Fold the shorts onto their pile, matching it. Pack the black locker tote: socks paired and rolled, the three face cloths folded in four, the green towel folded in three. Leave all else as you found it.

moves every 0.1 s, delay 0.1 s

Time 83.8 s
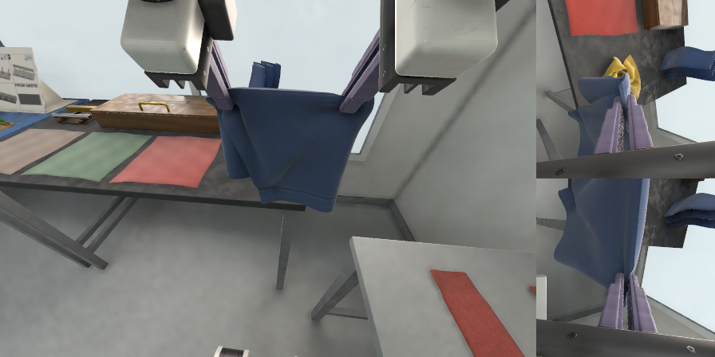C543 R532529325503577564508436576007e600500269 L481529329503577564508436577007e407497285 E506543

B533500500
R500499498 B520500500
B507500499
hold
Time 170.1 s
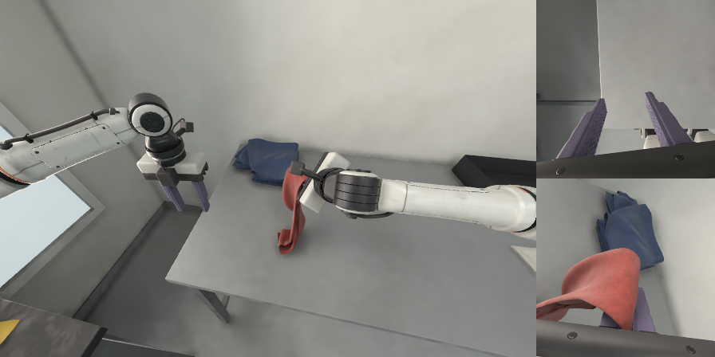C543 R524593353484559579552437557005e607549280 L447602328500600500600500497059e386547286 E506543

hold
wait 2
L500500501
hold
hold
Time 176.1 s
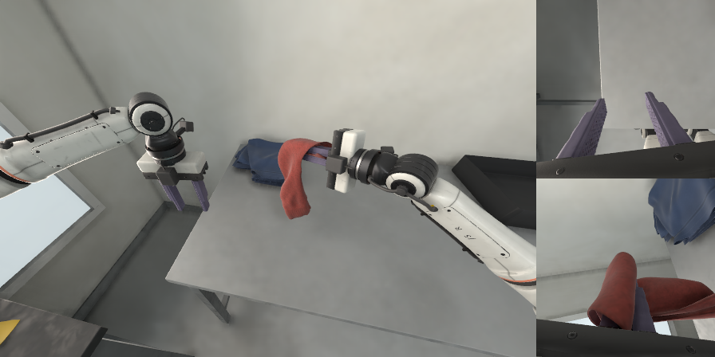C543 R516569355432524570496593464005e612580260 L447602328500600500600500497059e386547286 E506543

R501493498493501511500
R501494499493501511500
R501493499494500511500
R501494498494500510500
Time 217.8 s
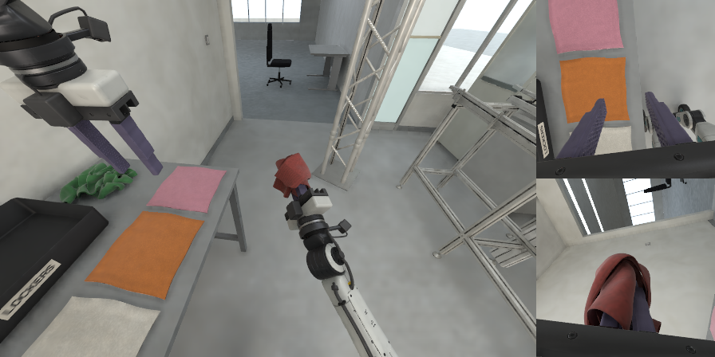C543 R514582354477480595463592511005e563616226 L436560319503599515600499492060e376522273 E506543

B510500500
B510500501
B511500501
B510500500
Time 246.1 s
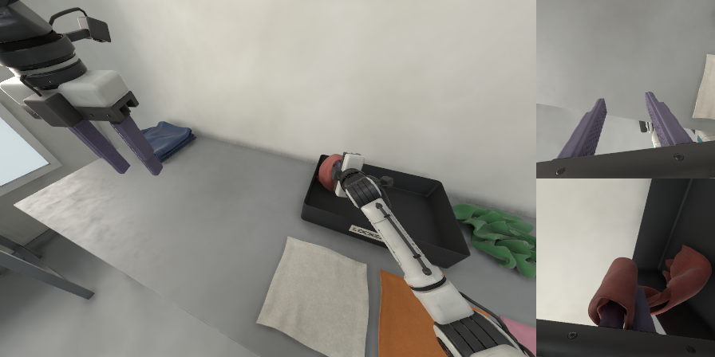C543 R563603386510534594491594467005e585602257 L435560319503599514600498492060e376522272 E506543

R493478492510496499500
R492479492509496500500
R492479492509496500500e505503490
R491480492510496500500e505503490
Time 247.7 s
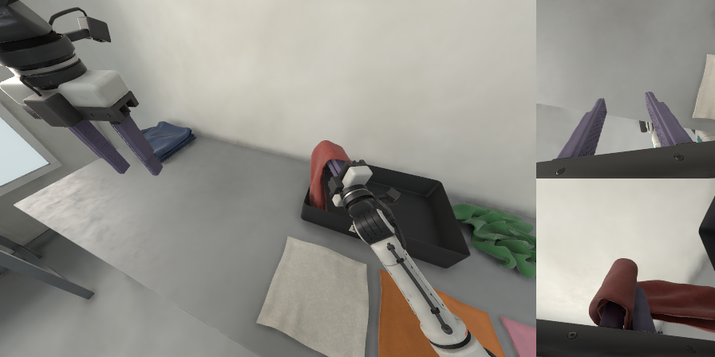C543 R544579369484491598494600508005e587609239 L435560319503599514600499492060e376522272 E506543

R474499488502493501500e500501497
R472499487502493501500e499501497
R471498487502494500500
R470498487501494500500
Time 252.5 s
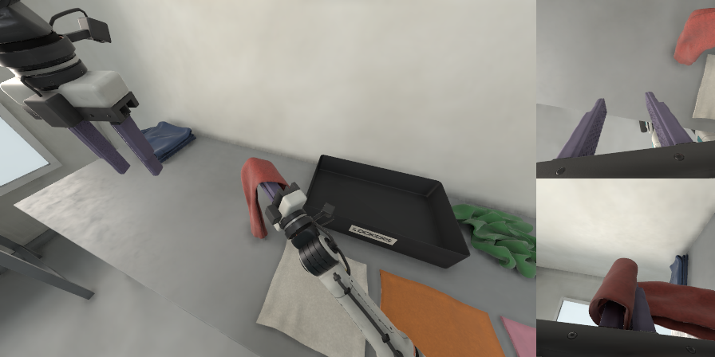C543 R490577347448480583485598514005e572614236 L435560319503599515600499492060e376522272 E506543

hold
hold
hold
hold
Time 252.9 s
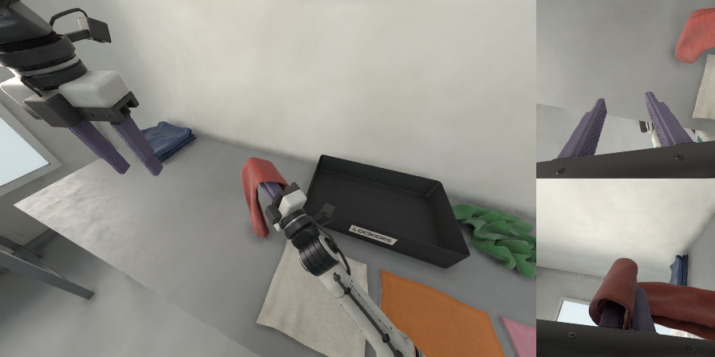C543 R490577347448480583485598514005e572614236 L435560319503599515600499492060e376522272 E506543

hold
L500501500
R500499499501500499500 L500502500500499499500
R500498499501499497500 L500503500499497497500
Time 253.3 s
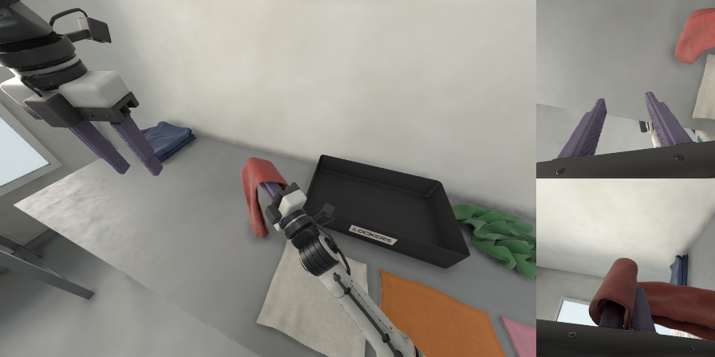C543 R490577347448480583485598514005e572614236 L435560319503599515600499492060e376522272 E506543

R499498499501499495500 L499504500499497496500
R498497499502499494500 L499505501499496495500
R498496498502499493500 L500507501498495494503
R498495498503498492500 L500508500498494493500
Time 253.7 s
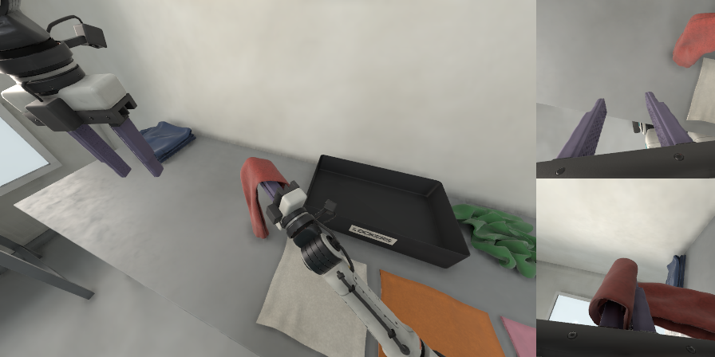C543 R490576346446483582493598517005e577611241 L435562319509599513600491498060e373525269 E506543

R498495498503497491500 L500509500498493493504
R498494497504497490500 L499510501497493492500
R498494497505497489500 L499511501496492491506
R497494498505497489500 L499512501496492490500
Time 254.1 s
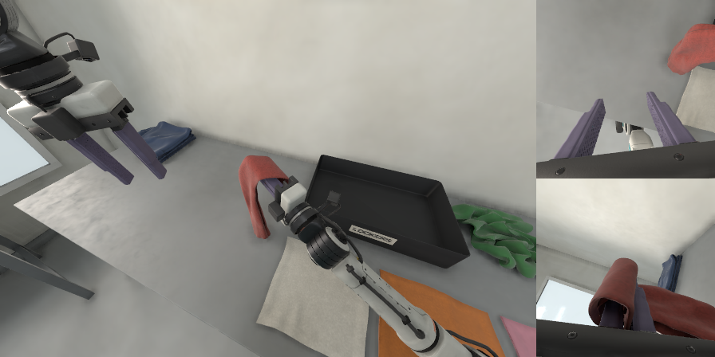C543 R489574345441486580505598521005e584607247 L435566320517598511598482508064e371528266 E506543

R497493497506496489500e523478523 L499512501496492490500
R497493497506495488500e523476523 L500512501495491490500
R497493497506495488500e520475521 L500513501494491490503
R497493496507495488500e518475519 L499514501494491489500
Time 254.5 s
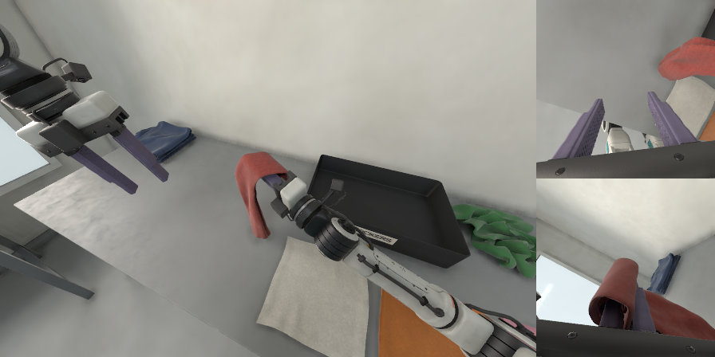C543 R488571344435490575520593530005e594598256 L435571320531595508592468522066e368532261 E506543

R497493496508495488500e517475517 L499514501494491489500
R497493497509495489500e515474516 L500513501493491490500
R497492498509495490500e514474514 L500513501493491490503
R498493498509495490500e512476512 L500514501493491490500
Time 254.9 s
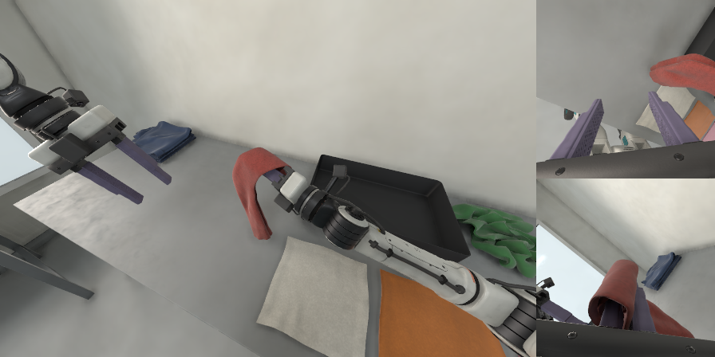C543 R486568342427493568535582545005e603584265 L435578321547588503580456540072e366535255 E506543

R497493496509494490500e511477511 L499513501492492490500
R497493497509494491500e509478510 L499513501492492490500
R497493497509495492500 L500512502493492491503
R497494497509495492500 L500512501493493492500
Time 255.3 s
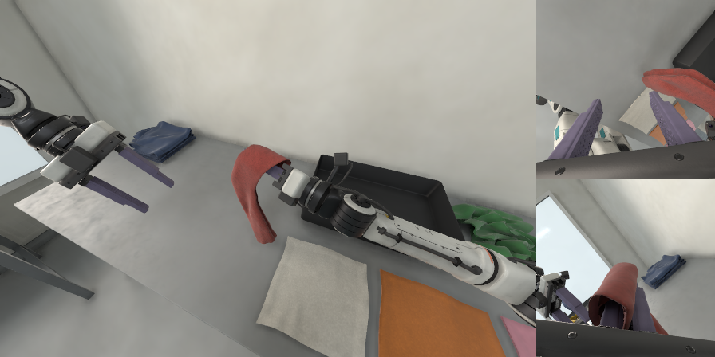C543 R485564341421495561541569559005e606575269 L434584321560580500566450555075e365538252 E506543

R497494497508495493500 L501511501492494492500
R498494498508496494500 L502511502492494492500
R498495498508496495500 L503512502492495492503
R498496498507496496500 L505512502492494492500
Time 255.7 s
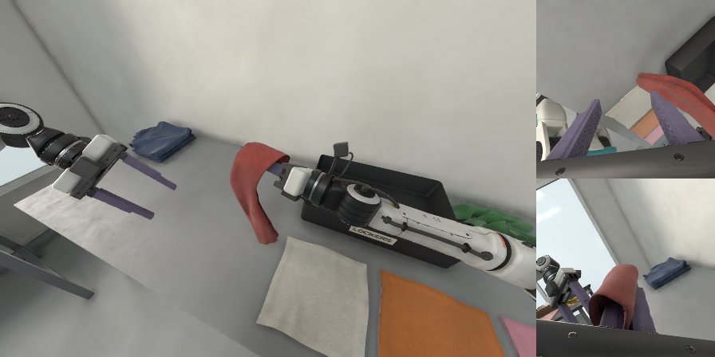C543 R484562340417495555543557570005e608569272 L435589322570572497554450567078e365539253 E506543

R498496498506497496500 L507512502491494492500
R499496498505497497500 L509512503491494491500
R499497499504498498500 L511513504490494491503
R499499500503499498500 L513514504489495491500
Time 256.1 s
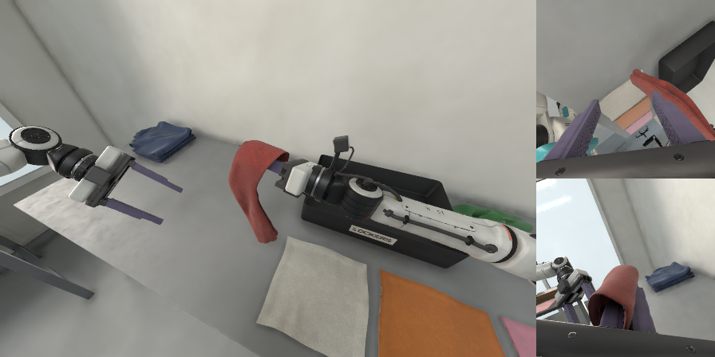C543 R483560339414495551542549576005e609567272 L438594323578562495543453577078e366540255 E506543

R499499499502499499500 L514513504489495491500
L515513504489495491500
L516513504489495491503
L517514505489495491500
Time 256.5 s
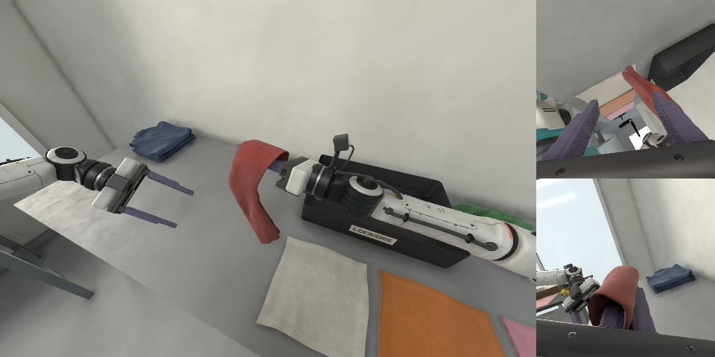C543 R483560339413495549542545579005e609567273 L445600325587548491529463588084e369545262 E506543

L517513505489496491500
L517513505489497492500
L517512505489497492503e511519514
L517511504489497492500e510523508
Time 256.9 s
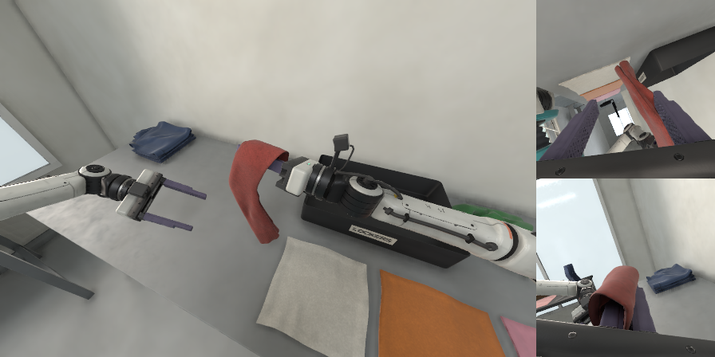C543 R483560339413495549542546578005e609567273 L452606327593536490520474594084e372550268 E506543

L516511503490497493500e510526505
L515510504491498494500e512525507
L514510504491499494500e513523507
L513509504492499495500e512521505
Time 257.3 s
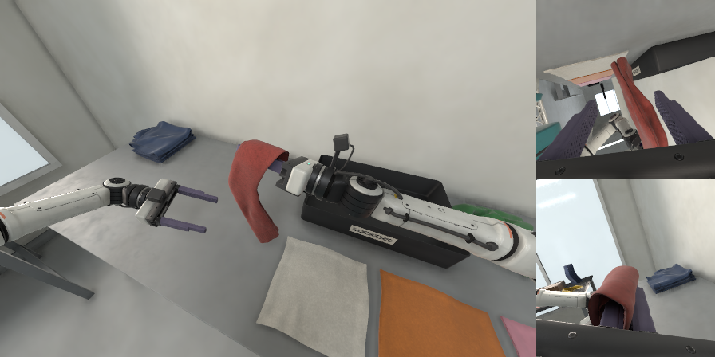C543 R483560339413495549542546578005e609567273 L460611329597522488515489598087e379563273 E506543

L512507503494499495503e511518504
L510506503495499496500e510513503
L508505502496499497500e508511503
L505503501497500498500e505507500
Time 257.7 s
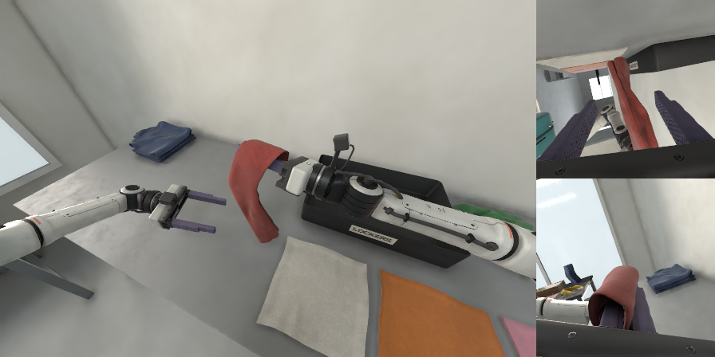C543 R483560339413495549542546578005e609567273 L464614330598514487513498599090e384570274 E506543

L503501501498500499500e504506500
hold
L500501500
hold
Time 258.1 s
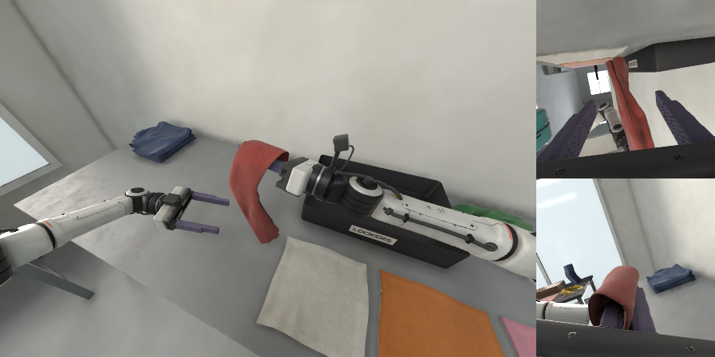C543 R483560339413495549542546578005e609567273 L466615331598512487513500599090e385572274 E506543

hold
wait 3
L500500499
hold
hold
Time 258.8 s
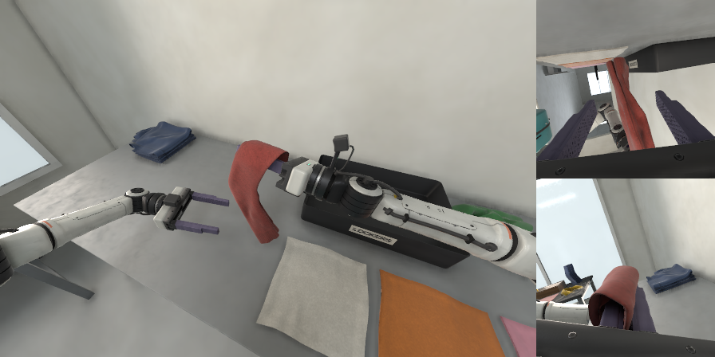C543 R483560339413495549542546579005e609567273 L466615330598512487513500599090e385572274 E506543

hold
L503500500
L506500499500500500497
L511500497e501508496
L515500496e502512494
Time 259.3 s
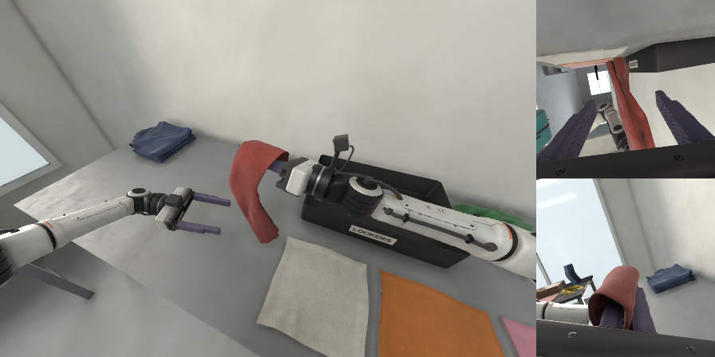C543 R483560339413495549542546579005e609567273 L467615330598512487513500599090e385572274 E506543

L520501495e503511495
L523501495500500499495e505511497
L526501493e507514496
L528501493499500499496e509517494
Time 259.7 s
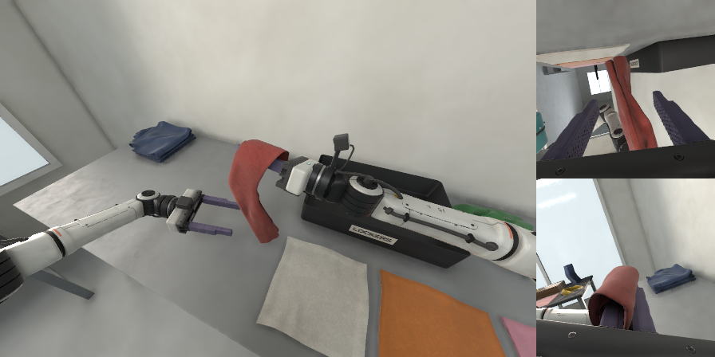C543 R483560339413495549542546578005e609567273 L478615327598511487513500599082e387578272 E506543

L528501493e511519494
L529501493500500500497e512518495
L529501493
L528501493
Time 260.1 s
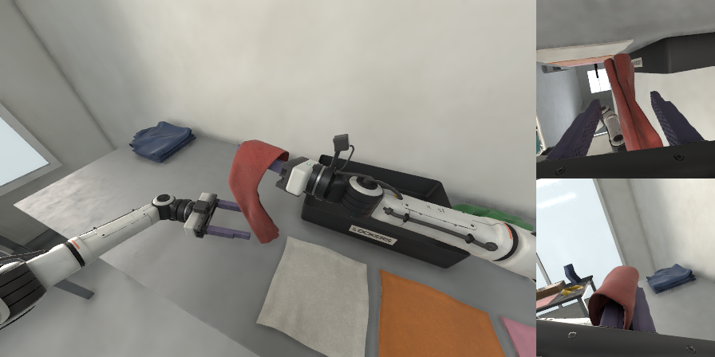C543 R483560339413495549542546579005e609567273 L491616324599511487513500599075e392586270 E506543

L526501493500500499500
L524501494500501499496
L520501495
L517501496
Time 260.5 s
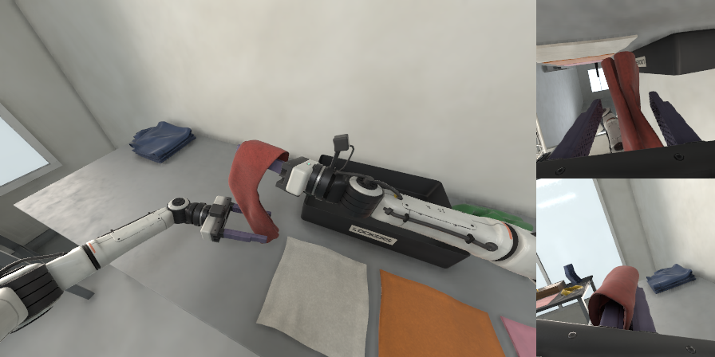C543 R483560339413495549542546578005e609567273 L502616322598510486514500599071e396589271 E506543

L512501497
L507500498
L503500499
hold
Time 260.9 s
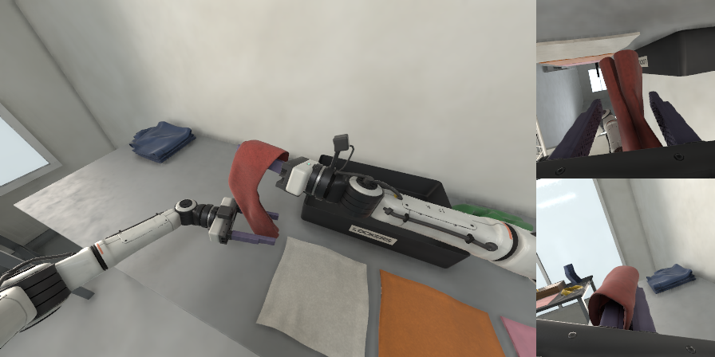C543 R483560339413495549542546579005e609567273 L506617321598510486514500599071e397590271 E506543

hold
L500500500500500500484
hold
hold
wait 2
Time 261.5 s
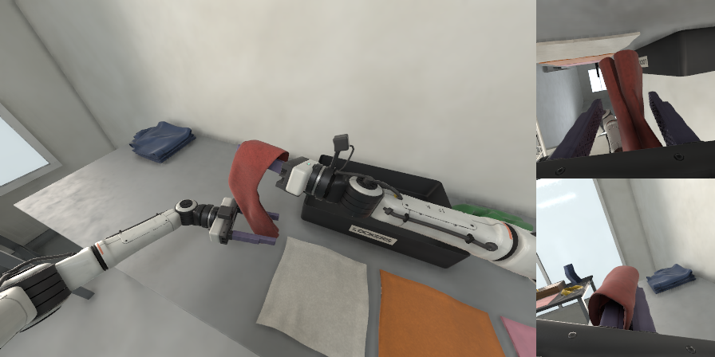C543 R483560339413495549542546579005e609567273 L506617321598510486514500599055e398590271 E506543

hold
L500500500500500500485
hold
L500500500500500500486
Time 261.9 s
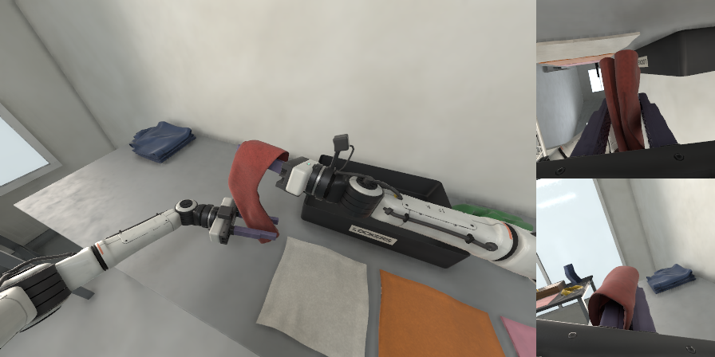C543 R483560339413495549542546579005e609567273 L506617321598510486514500599040e398590271 E506543

L500499500
L500499500500500500486
hold
L499500500500500500488
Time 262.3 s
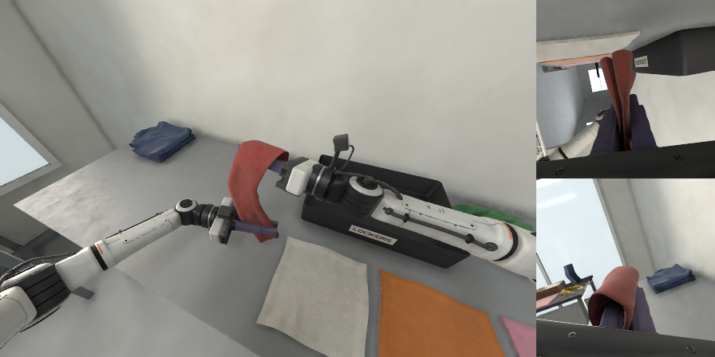C543 R483560339413495549542546579005e609567273 L506616321598510486514500599012e397590271 E506543

L500499500
L500499500
hold
hold
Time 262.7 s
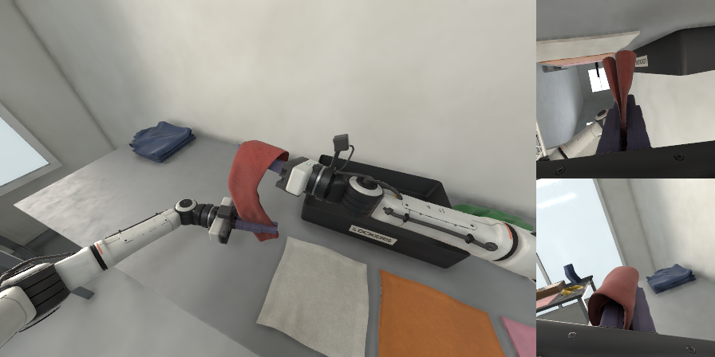C543 R483560339413495549542546579005e609567273 L506616321598510486514500599004e397590271 E506543

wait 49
L496502501501500500500
L494505503503499499500
L500503511505499499500
L508500520507499499500
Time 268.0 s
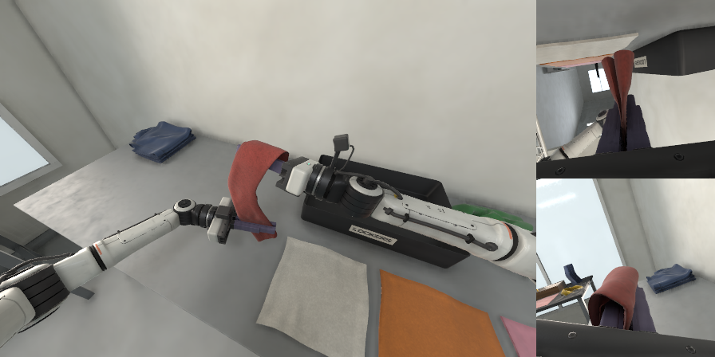C543 R483560339413495549542546579005e609567273 L504617322599510487513497599004e398590272 E506543

L512497527509499499500
L514495530510499499500
L514492531511499499500
L514490531512498499500e520494519
